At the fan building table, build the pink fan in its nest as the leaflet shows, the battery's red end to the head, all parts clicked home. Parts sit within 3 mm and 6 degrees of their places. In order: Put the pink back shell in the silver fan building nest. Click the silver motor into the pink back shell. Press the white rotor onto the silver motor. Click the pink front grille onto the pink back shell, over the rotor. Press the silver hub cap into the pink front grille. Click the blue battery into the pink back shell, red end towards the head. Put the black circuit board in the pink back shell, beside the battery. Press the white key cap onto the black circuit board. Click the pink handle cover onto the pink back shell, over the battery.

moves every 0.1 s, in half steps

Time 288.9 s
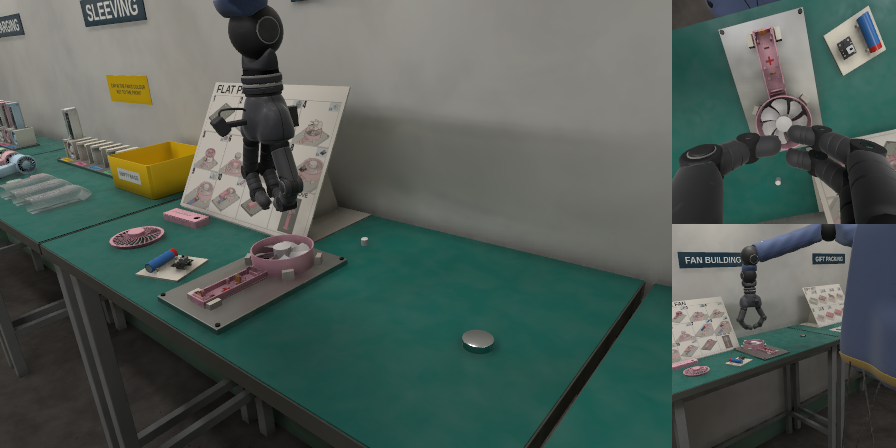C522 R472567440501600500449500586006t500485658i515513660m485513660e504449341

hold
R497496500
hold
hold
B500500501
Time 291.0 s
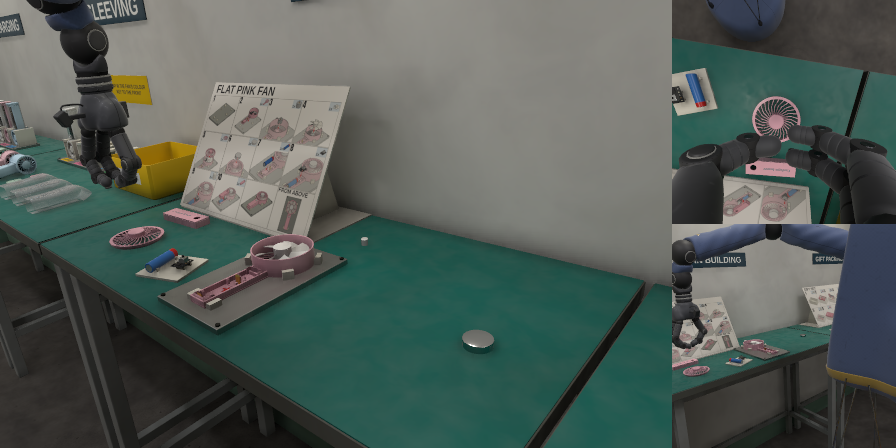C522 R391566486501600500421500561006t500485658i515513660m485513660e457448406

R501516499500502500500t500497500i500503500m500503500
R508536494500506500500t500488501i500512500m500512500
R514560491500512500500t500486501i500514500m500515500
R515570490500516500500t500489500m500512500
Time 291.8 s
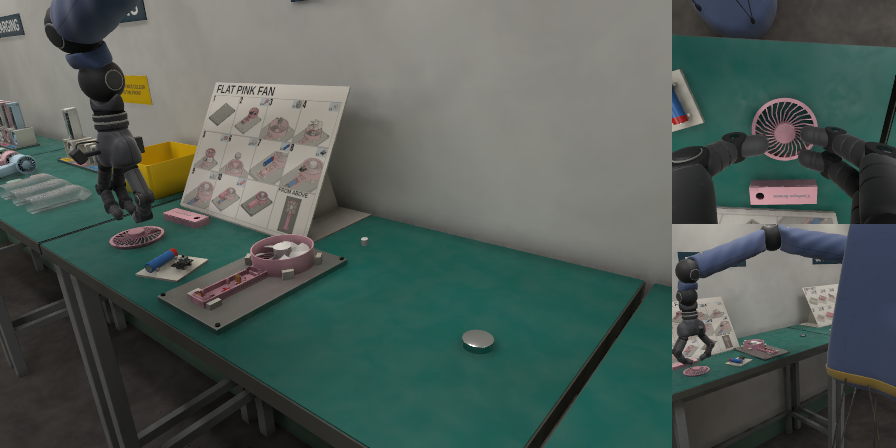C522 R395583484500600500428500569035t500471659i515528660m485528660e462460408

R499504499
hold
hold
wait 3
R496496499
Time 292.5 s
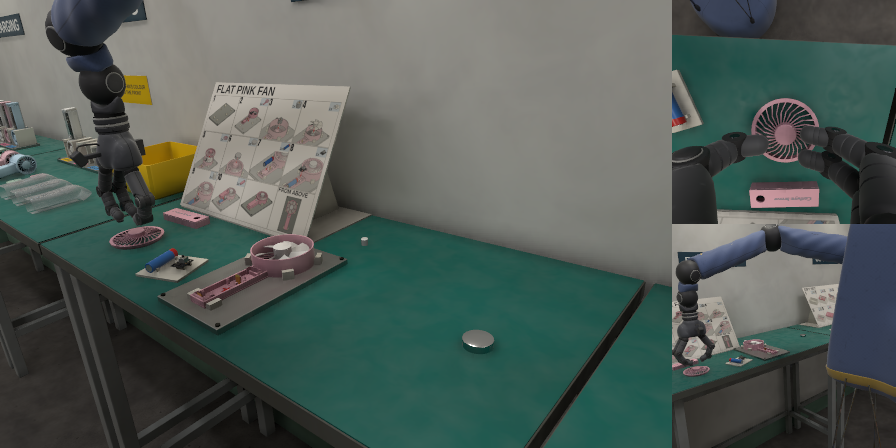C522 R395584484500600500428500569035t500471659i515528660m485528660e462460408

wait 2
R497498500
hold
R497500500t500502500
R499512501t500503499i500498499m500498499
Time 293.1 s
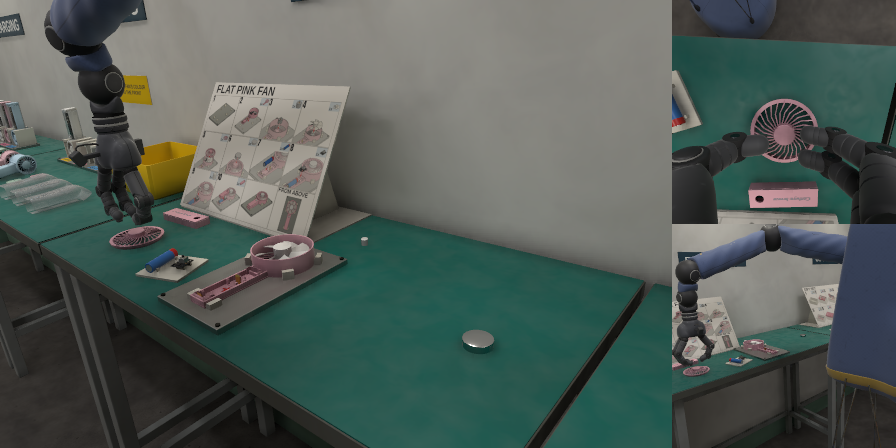C522 R395584485500600500428500569034t500471659i515528660m485528660e462460408

R500524503t500502500i500498500m500497500
R500528503t500502499i500498499m500499499
R499524501t500503499i500498499m500498499
R499516499t500504499i500497499m500497499
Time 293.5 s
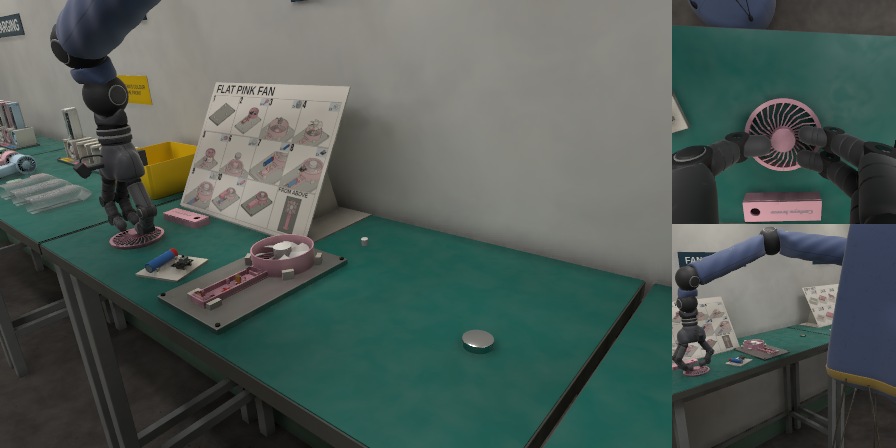C522 R395590485500600500428500569029t500475658i515525659m485526659e461464409

Rt500504499i500497499
Rt500498501i500501501m500500501
Rt500501501i500497501m500498501
Rt500502501i500496501m500496501
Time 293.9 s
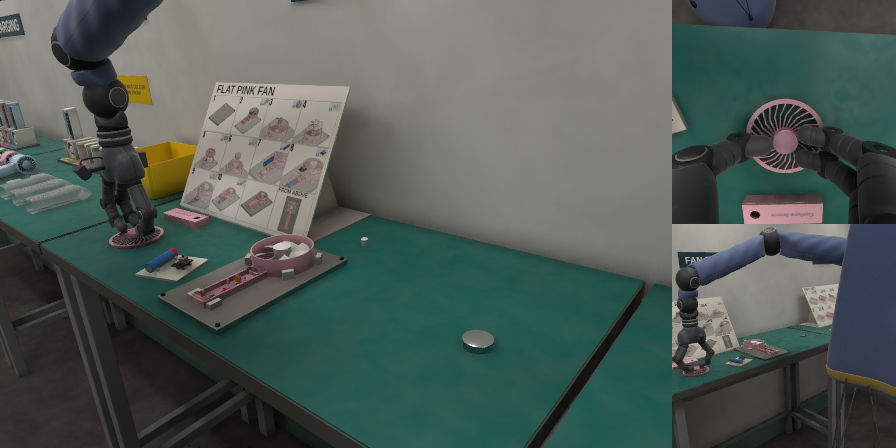C522 R395590485500600500428500569025t500476658i515523660m485524660e462465410

Rt500504501
Rt500504500i500495500m500495500
Rt500499500i500499500m500499500
Rt500501499i500498499m500498499
Rt500503498i500497498m500497498
Rt500505497i500497498m500497498
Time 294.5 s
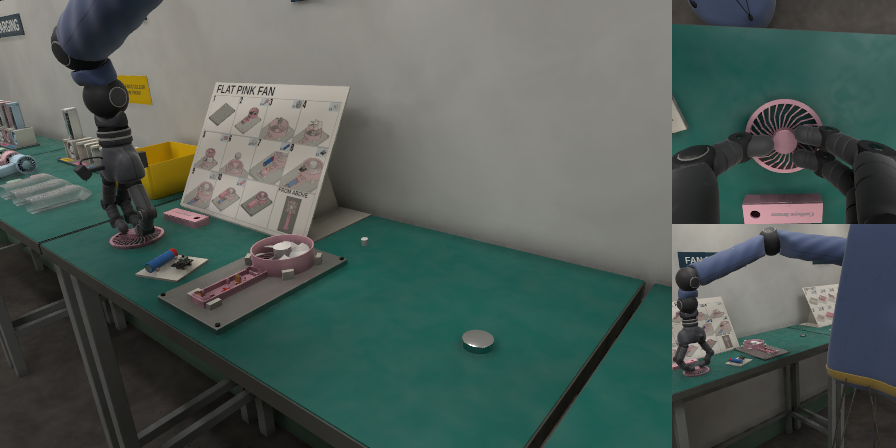C522 R395590485500600500428500569022t500477658i515521660m485521660e462465409

hold
Ri500495498m500496498
hold
Rt500505498
hold
R499496499
R506488494
R517480489
R539476477e537480477
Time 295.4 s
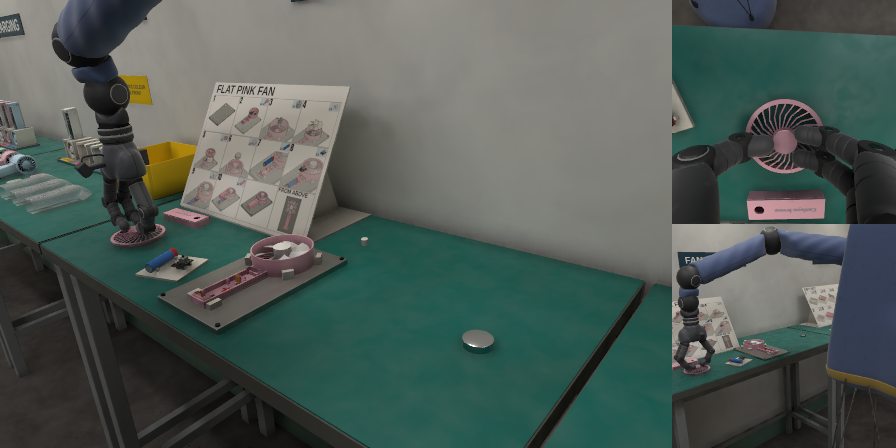C522 R397588484500600500428500570021t500477659i515521660m485521660e464464408

R558476464e556480466
R577478456e573482454
R586480450499500501500e579486448
R590482448e576484446
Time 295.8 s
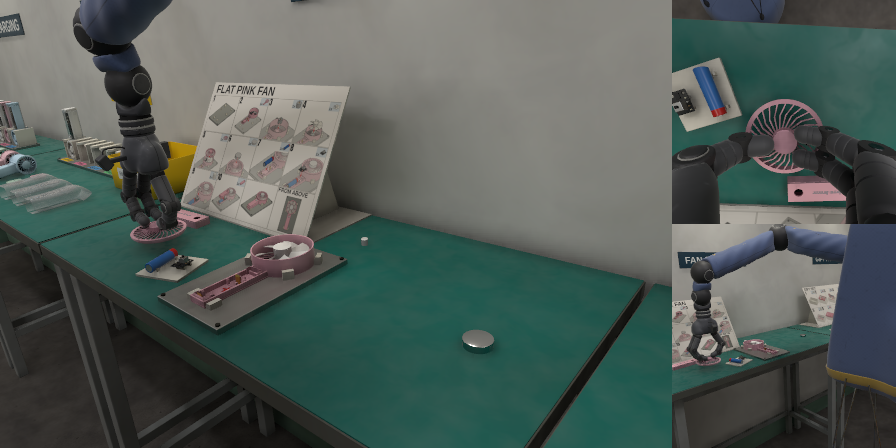C522 R412584475500600500428500569021t500477659i515521660m485521660e478459399

R590484448e577488441
R587484448e572488441
R587484448499502499500e567488440
R587484448e565488437
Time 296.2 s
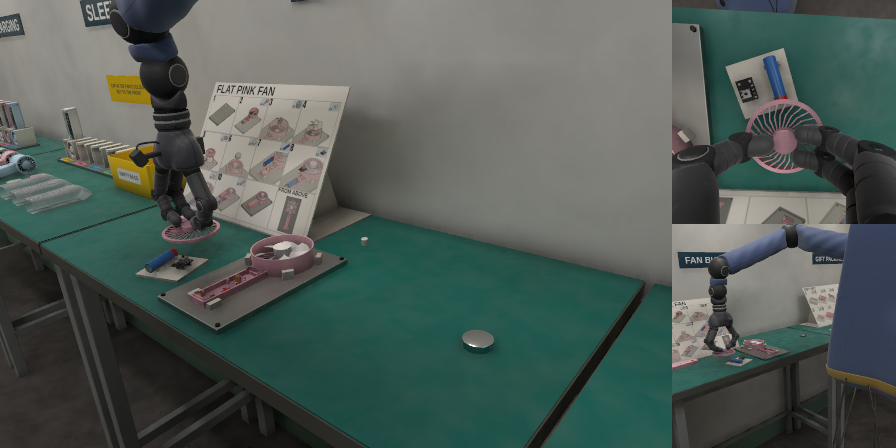C522 R431581465500600500428499570021t500477659i515521660m485521660e494455386

R590486448497502500500e565492434
R590484448e562490432
R590482448e557490430
R587484448e555492430
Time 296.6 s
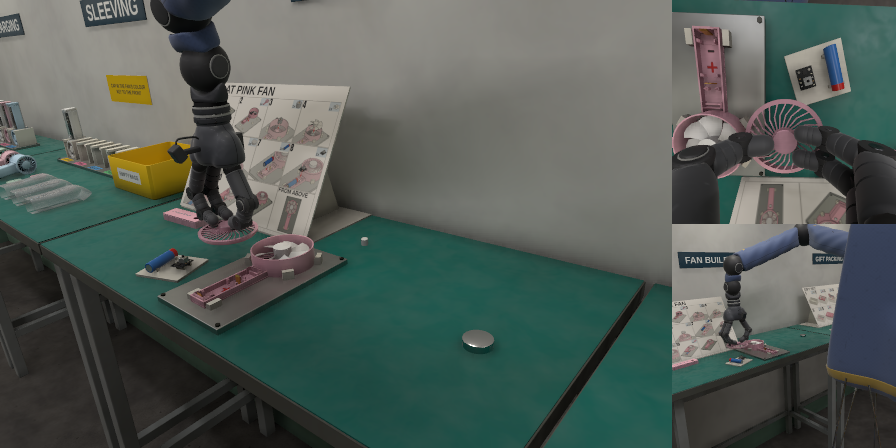C522 R450578453499600500429499570021t500477659i515521660m485521660e507452370

R587486448e552494430
R583488453e546496433
R577492456e541500439
R555502467e529508459
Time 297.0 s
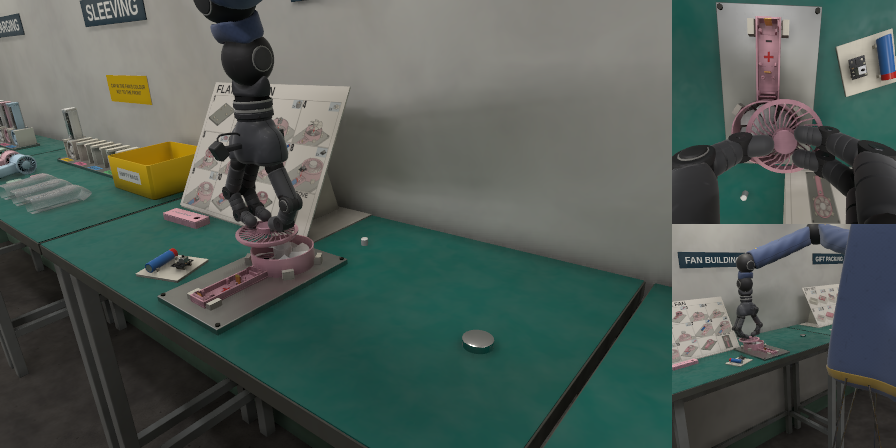C522 R468576443499600500429500570021t500477659i515521660m485521660e518451355

R530508481e515510481
R511508491499502499500e507508493
R504504496
hold
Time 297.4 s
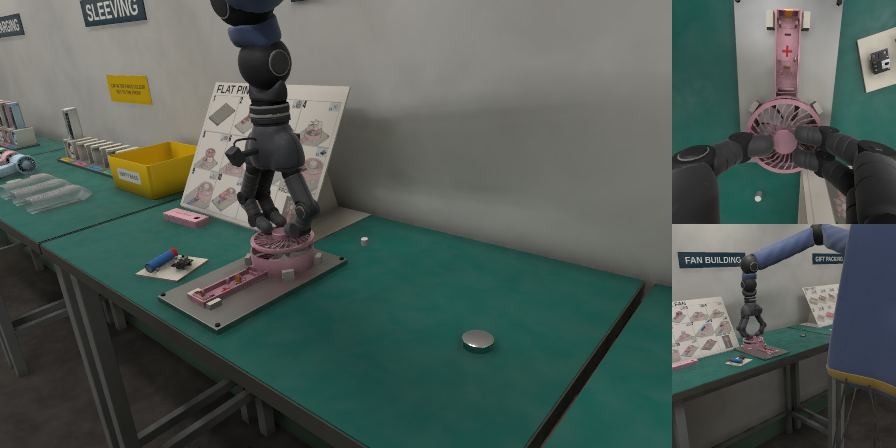C522 R473578440499600499430500571021t500477659i515521660m485521660e520452352

hold
hold
hold
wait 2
R494502500
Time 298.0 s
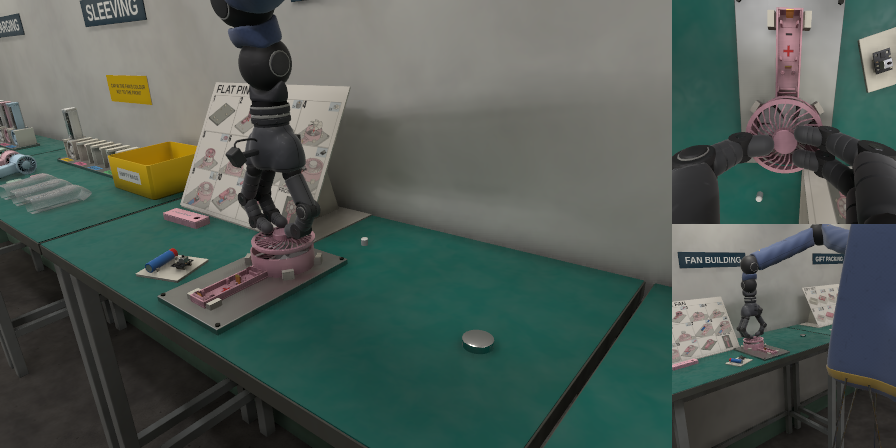C522 R473578440499600499430500571021t500477659i515521660m485521660e520452352

R492508500499500499500
R492512500
R494510500
R499504499
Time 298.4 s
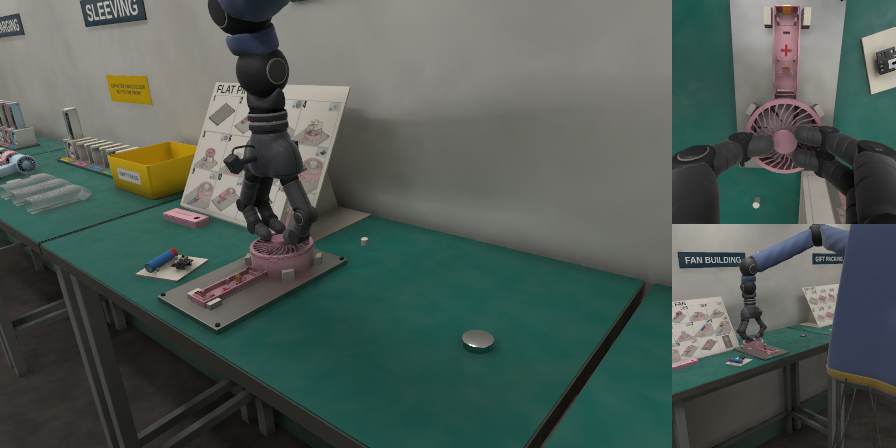C522 R472581440500600498430501571021t500477659i515521660m485521660e519453354

hold
hold
R497498500
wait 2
R497502500t500509495i500493497m500494498
R497508500t500513492i500490495m500490496
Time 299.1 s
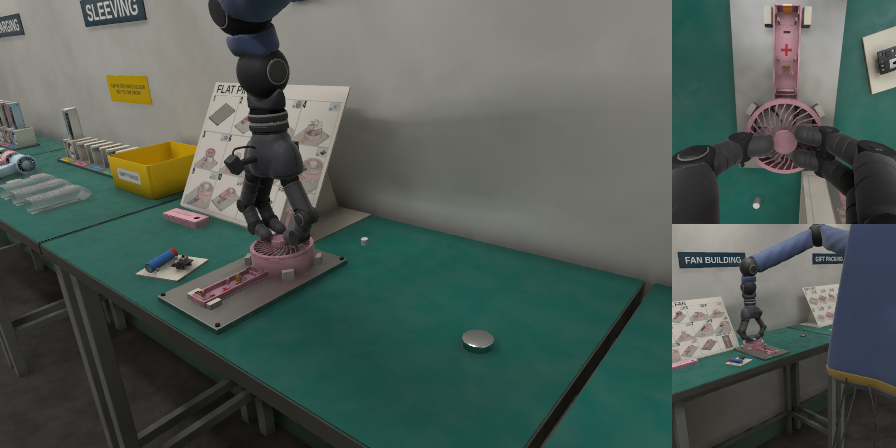C522 R472581440500600498430501571021t500477659i515521660m485521660e519453354

R499512499t500514492i500489495
R499516499
R499520499
R499524499t500514493m500489495
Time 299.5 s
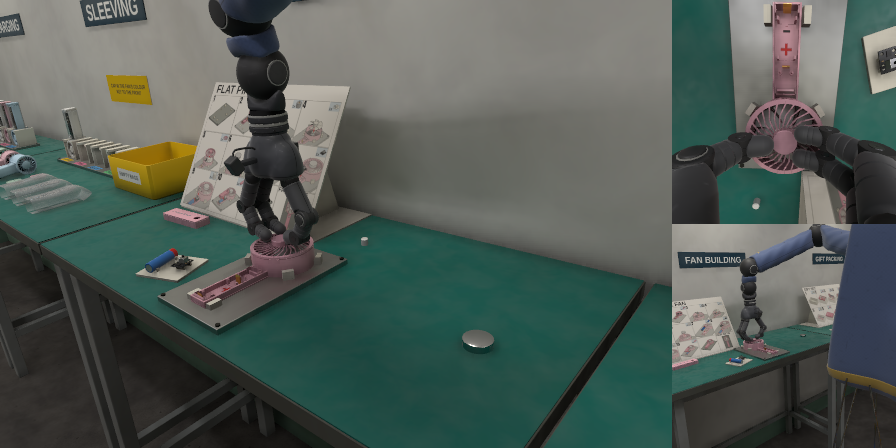C522 R472582440500600499430501571022t500477658i515521660m485521659e520454354

R499524499
R499522499499500499500
hold
hold
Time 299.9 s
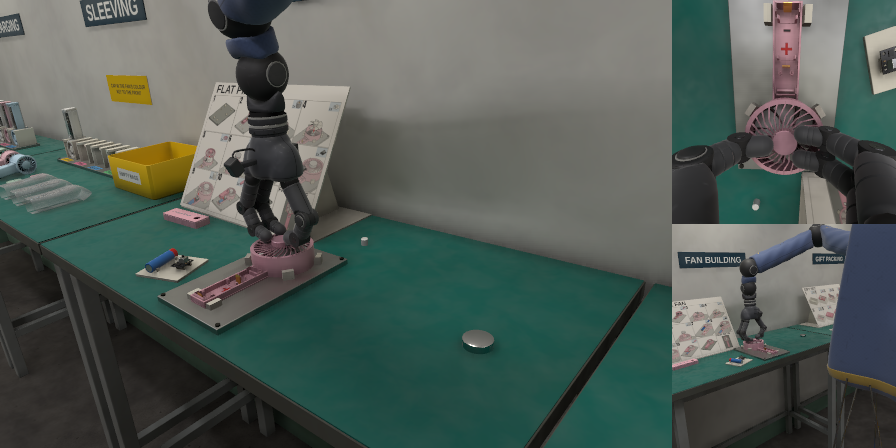C522 R472582440500600498429501571022t500476657i515520659m485521659e519454355

R499510499
R499500499t500511496i500491497m500492497
R499500499t500504499i500497499m500497499
Rt500499500i500501500m500501500
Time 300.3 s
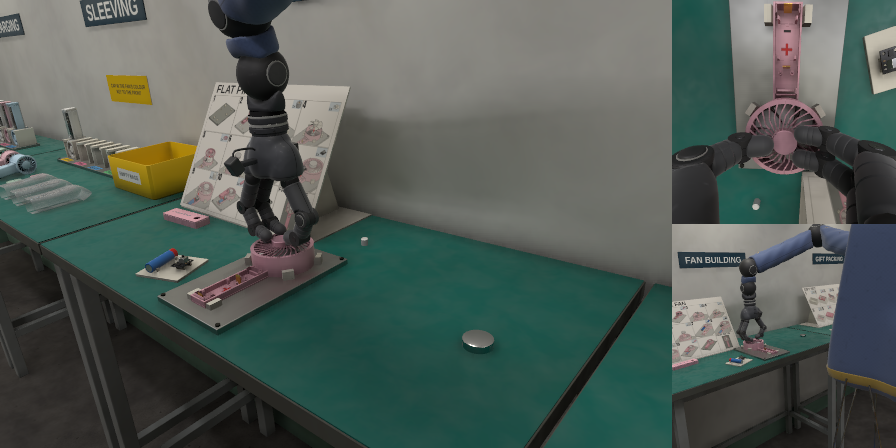C522 R472582440500600498429502571022t500477658i515521660m485521659e519454355

Rt500497500i500502500m500502500
Rt500496500i500504500m500504500
Rt500496500
Ri500504500m500503500
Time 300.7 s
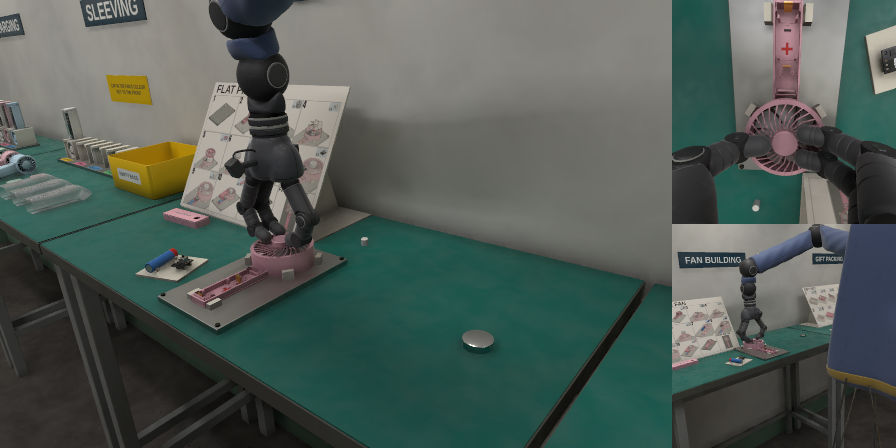C522 R472582440500600498429502571027t500474658i515523660m485523659e519454355

Ri500503500m500503500
R497496500t500499501m500502501
hold
hold
hold
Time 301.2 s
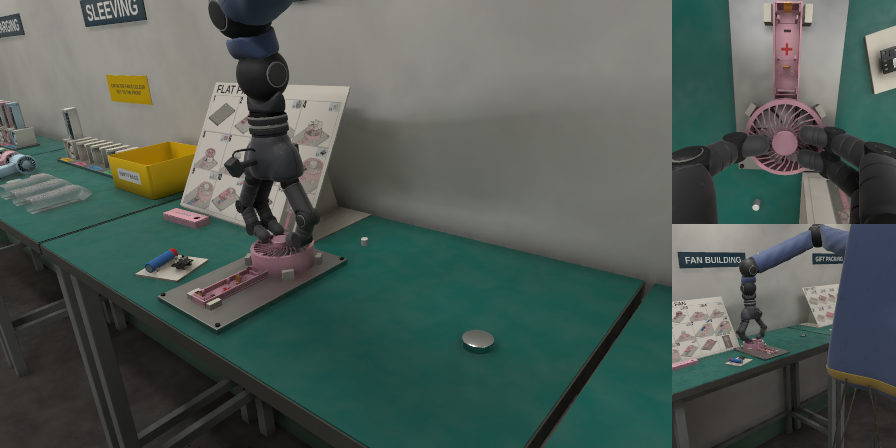C522 R472582440500600498429502571033t500471659i515526660m485527660e519454354

R501482496t500497500i500504500m500504500e501490493
R510470487e504480482
R529472467t500497500
R552486444
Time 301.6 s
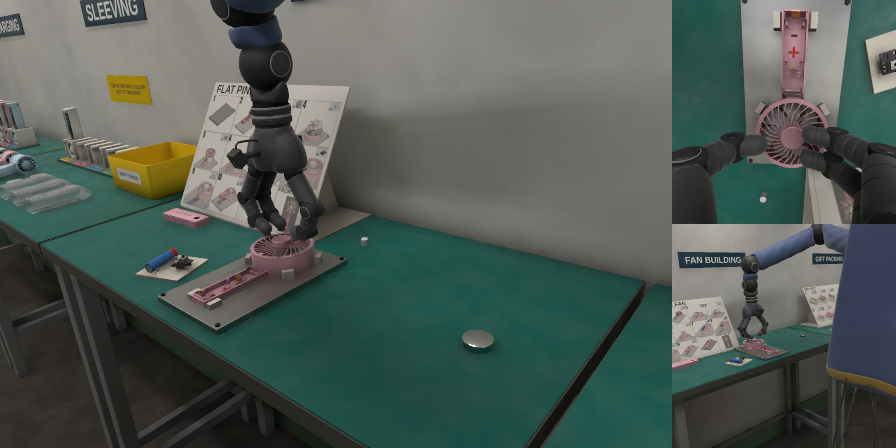C522 R476578437501600498430502571039t500469658i515530660m485530660e521451350

R569494433
R573498429e542504415
R573502426500498500500e539504412
R572502427e536510412
